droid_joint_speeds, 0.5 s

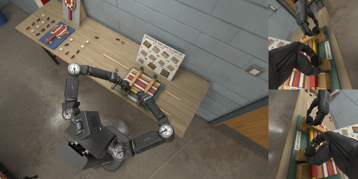R joints 106 41 -119 107 95 -33 2, 505 -72 108, 0 -2 -100, 48 88 -1, 41, tips 11 13 105, 21 66 105, 5 67 105, -8 34 51, -18 33 47. L joints 110 39 -125 106 104 -29 -6, 507 78 106, 0 1 -100, -44 90 1, 41, tips 14 -13 105, 20 -67 105, 5 -66 106, -8 -34 51, -18 -34 46. Torso joints 733. Base. Camera 107 -295 1355, 32 23 -92, 57 -82 0

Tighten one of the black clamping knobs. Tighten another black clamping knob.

[-0.44, -0.30, 0.58, -0.79, 0.81, -1.18, -2.17, 0.61, 0.003, 0.011, 0.000, -0.001, -0.011, 0.000, 0.001, -0.013, 0.000, -0.002, 0.000, 0.006, 0.000, 0.001, 0.002, -0.32, -0.05, 0.48, 0.32, -1.44, -1.27, 2.64, 0.63, -0.002, -0.012, 0.000, 0.001, 0.013, 0.000, 0.000, 0.015, 0.000, 0.000, -0.001, 0.005, 0.000, 0.001, 0.005, 0.000, 0.000, 0.000, 0.000]
